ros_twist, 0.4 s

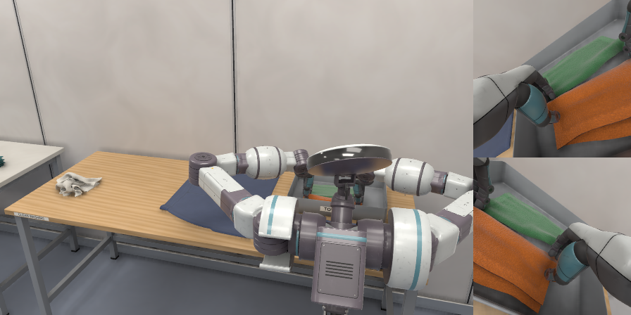R 768 -84 839, -1 -1 -100, 100 -4 -1, 34, tips 21 31 153, 30 85 154, 5 85 154. L 791 152 840, 0 0 -100, -100 4 0, 33, tips 22 -31 153, 30 -84 155, 6 -85 155. Base. Camera -998 35 1799, 89 23 -40, 24 -97 -2

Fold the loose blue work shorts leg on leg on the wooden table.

right_twist: {linear: {x: 0.006, y: -0.004, z: 0.104}, angular: {x: 0.00, y: 0.00, z: 0.00}}
right_gripper: {position: 0.033}
right_thumb: {thumb_x: 0.000, thumb_y: 0.000, thumb_z: 0.000}
right_index: {index_x: 0.000, index_y: 0.000, index_z: 0.000}
right_middle: {middle_x: 0.000, middle_y: 0.000, middle_z: 0.000}
left_twist: {linear: {x: 0.002, y: 0.002, z: 0.108}, angular: {x: 0.00, y: 0.00, z: 0.00}}
left_gripper: {position: 0.034}
left_thumb: {thumb_x: 0.000, thumb_y: 0.000, thumb_z: 0.000}
left_index: {index_x: 0.000, index_y: 0.000, index_z: 0.000}
left_middle: {middle_x: 0.000, middle_y: 0.000, middle_z: 0.000}
cmd_vel: {linear: {x: 0.000, y: 0.000}, angular: {z: 0.000}}
